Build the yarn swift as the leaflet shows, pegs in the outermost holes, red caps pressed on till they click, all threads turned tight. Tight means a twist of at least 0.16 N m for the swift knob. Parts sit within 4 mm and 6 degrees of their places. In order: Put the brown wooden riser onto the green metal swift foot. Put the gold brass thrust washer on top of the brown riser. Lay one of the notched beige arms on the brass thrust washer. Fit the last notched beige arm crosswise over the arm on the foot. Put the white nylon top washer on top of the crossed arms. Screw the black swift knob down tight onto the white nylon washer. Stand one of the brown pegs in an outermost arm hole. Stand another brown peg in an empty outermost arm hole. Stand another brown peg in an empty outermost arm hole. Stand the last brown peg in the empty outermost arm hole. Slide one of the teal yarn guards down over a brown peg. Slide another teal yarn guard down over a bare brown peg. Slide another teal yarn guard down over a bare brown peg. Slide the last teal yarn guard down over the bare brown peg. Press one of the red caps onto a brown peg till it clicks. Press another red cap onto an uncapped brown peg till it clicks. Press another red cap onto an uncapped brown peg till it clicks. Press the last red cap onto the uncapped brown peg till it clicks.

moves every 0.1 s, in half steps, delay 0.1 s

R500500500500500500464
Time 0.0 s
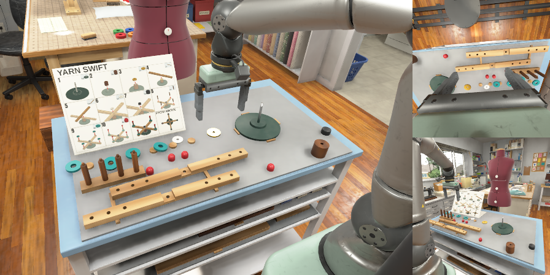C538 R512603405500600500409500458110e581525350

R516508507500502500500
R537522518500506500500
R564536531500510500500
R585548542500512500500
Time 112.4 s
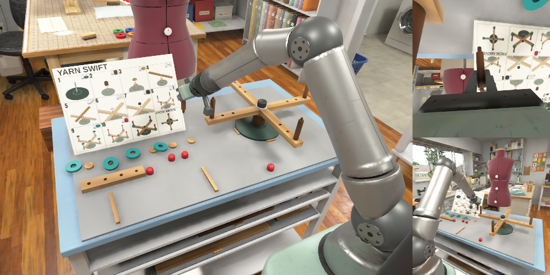C538 R484637487455564562419501441017e554549390

R581490593500498500500e537518546
R581488591500496500500e530522544
R581488591e528528543
R581488593500498500500e526534545
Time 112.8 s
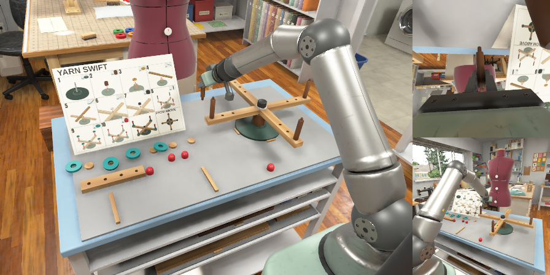C538 R502635507454564561421500439017e563553400

R581488593e525540548
R581490593500498500500
R581492591
R578496590503498501500
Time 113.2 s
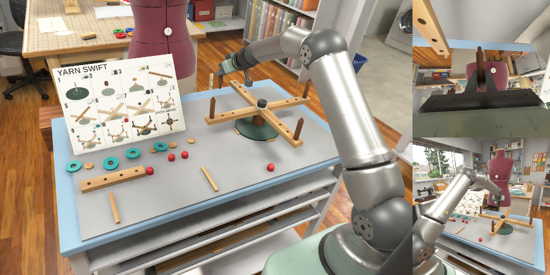C538 R520633528453565560422500438017e568562411

R566502575503498501500
R550510556
R530510531
R511506513500500500500
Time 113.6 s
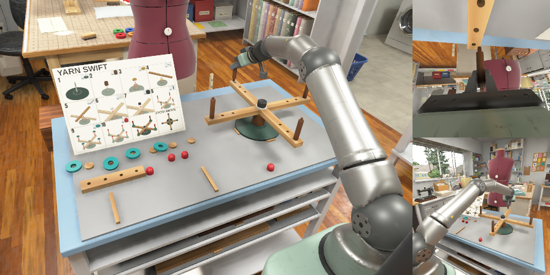C538 R535633544452564559423500437017e574576421

hold
hold
hold
R498504501
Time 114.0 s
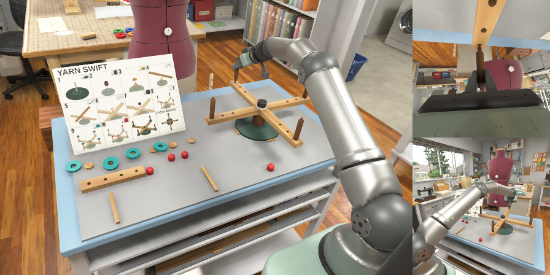C538 R537634546452564559423500437017e574578423

R498510501502498499500
R498510501
R500506500
R498504501
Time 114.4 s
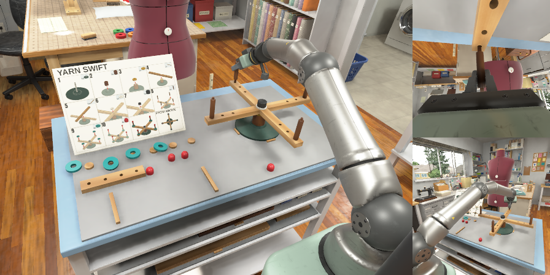C538 R536636546451564559423501436017e575579423

hold
hold
R501500497
R500502500
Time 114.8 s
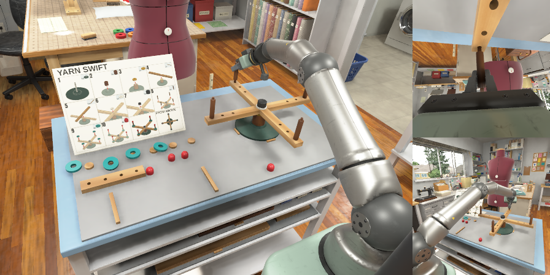C538 R536636546451564559423501436017e574579423

hold
hold
R501500497
R500500500
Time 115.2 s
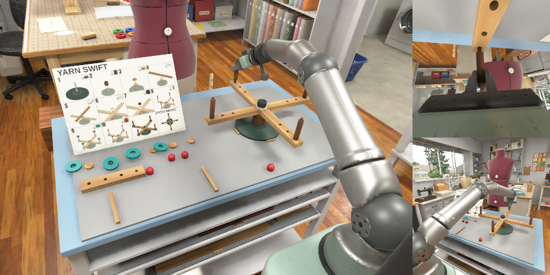C538 R536636546451564559423501436017e574579423

R499500503
hold
R500502500
R500506500
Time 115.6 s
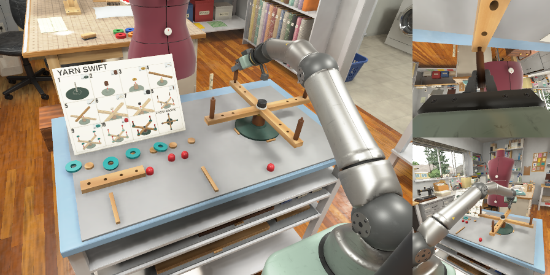C538 R536636546451564559423501436017e574580423

R502512499
R500516500
R500514500e508504503
hold
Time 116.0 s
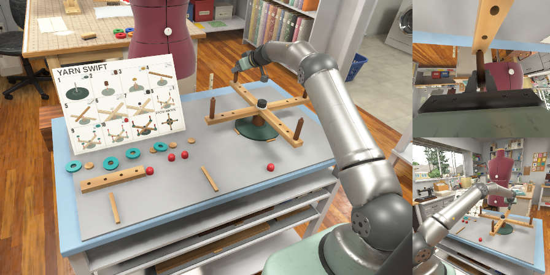C538 R536639546451564559423501436017e575580424

hold
R500500500
hold
R500500500500500500517
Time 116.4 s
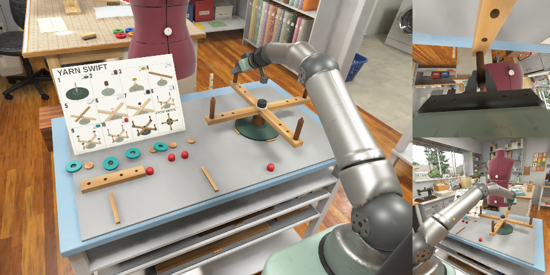C538 R536639546451564559423501436017e575580424

hold
hold
hold
R500496500
R500470500
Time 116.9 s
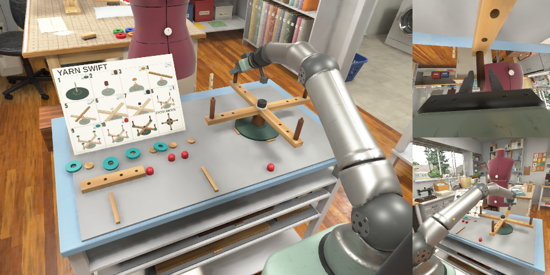C538 R536639546451564559423501436034e575580424

R500442500
R499430498497500499500
R495432493497498497500
R471454470493496494500
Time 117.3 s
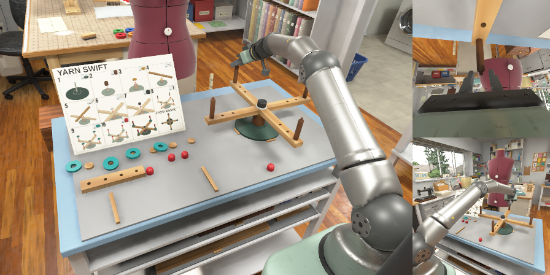C538 R536629546452565559423501436034e574577422

R448480443490494491500
R426506422489494487500e454446454
R418526412489494487500e450450449
R412538408489494489500e448460450
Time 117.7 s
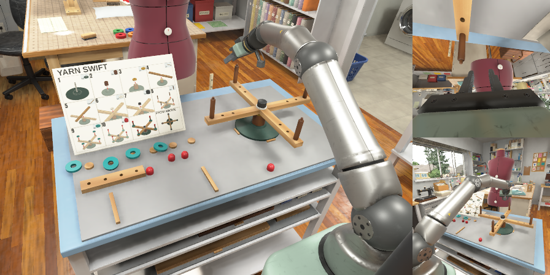C538 R526623535454571553426502433034e567569415

R413544410489494489538e447470452
R417544410489494489500e446480455
R417544410489494489500e446486457
R416546411489494489500e447492458
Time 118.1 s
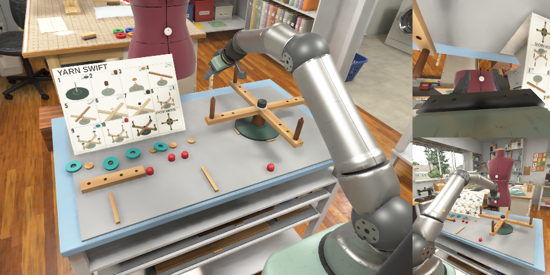C538 R504634512458580544429502429072e552561402

R416544411491494488500e443498458
R416546411489492489500e432510452
R417544410489494489500e432516454
R417546410489494489500e433520449
